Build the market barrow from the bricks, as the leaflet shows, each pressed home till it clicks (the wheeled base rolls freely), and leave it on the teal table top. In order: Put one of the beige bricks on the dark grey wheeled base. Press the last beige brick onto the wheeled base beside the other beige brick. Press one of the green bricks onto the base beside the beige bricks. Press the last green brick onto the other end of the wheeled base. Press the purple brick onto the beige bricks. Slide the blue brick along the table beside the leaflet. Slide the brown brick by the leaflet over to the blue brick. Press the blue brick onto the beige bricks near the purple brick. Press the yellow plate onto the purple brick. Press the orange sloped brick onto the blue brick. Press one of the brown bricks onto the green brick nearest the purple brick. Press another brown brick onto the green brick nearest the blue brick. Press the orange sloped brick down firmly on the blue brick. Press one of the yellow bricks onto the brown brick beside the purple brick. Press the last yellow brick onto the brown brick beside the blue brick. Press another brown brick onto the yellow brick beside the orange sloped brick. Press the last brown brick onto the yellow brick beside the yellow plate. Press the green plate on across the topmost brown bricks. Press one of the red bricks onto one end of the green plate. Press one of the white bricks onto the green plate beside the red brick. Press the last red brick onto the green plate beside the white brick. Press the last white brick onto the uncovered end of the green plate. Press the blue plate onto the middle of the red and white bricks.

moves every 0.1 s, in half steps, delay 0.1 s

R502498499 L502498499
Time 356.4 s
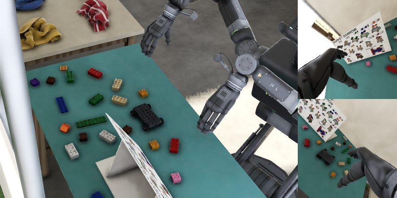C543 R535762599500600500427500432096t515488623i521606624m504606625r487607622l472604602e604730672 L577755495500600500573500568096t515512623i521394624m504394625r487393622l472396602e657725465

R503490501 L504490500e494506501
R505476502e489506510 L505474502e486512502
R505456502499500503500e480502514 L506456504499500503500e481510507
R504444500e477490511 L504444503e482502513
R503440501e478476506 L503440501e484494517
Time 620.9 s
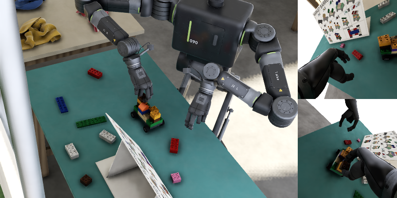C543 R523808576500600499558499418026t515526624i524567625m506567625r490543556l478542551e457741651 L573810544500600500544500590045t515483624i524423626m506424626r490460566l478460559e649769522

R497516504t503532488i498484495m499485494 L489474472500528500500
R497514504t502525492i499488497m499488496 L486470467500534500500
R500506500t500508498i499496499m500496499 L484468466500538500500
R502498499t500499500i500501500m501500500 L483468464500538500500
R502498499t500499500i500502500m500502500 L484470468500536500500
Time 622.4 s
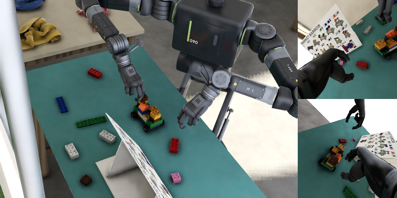C543 R510801570500600500562500421045t515517624i524577625m507577625r490541563l479539558e457738654 L566797531500600500583500556045t515483624i524423626m506424626r490460566l478460559e663754522

R401528450501490502500r500500502
R401530450499488503500r500499501
R402530449499488503500e499510461
R403530451498490501500e501510451
R403530451500490500500
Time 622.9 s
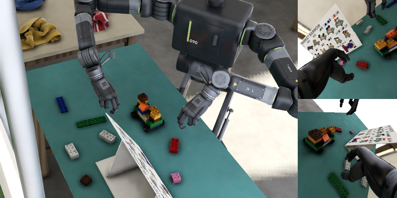C543 R485809557500600500569500427045t515517624i524577625m507577625r490540566l478539559e457741648 L566797531500600500583500556045t515483624i524423626m506424626r490460566l478460559e663754521

R403530451498490501500
R403530451499488503500 L503500501
R408528455499490503500
R416524458499492503500
R428520466499494503500
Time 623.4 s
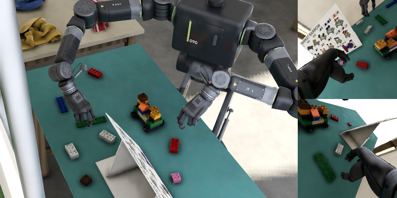C543 R463816546501600500575499433045t515517624i524577625m507577625r490540566l478539559e458747632 L566797531500600500583500556045t515483624i524423626m506424626r490460566l478460559e663754522

R445514473501494502500
R468508484
hold
R500498500499500503500
hold
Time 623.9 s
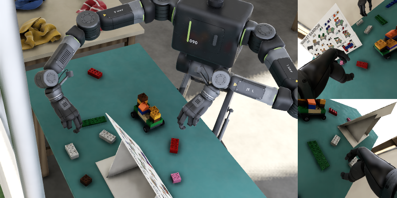C543 R451820540500600500577500436045t515517624i524577625m507577625r490540566l478539559e463752619 L566798531500600500583500556045t515483624i524423626m506424626r490460566l478460559e663754522

hold
B502502500
B508509500
B518518500
B527528500
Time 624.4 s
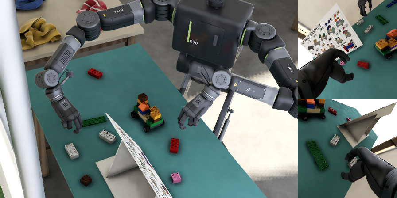C543 R452820538500600499577500436045t515517624i524577625m507577625r490540566l478539559e463752617 L567797529501600499583500556045t515483624i524423626m506424626r490460566l478460559e663754520

B534535500
B539541499
B543544499
B543545499
B542544500
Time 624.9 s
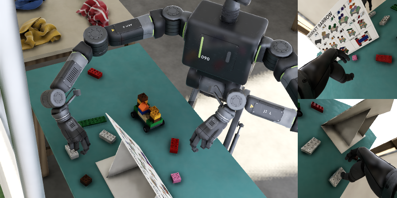C543 R462820510499600500577500436045t515517624i524577625m507577625r490540566l478539559e472752592 L577798500500600500583500556045t515483624i524423626m506424626r490460566l478460559e673754495

B539541500
B534535500
B527528499
B518519500
B509509500
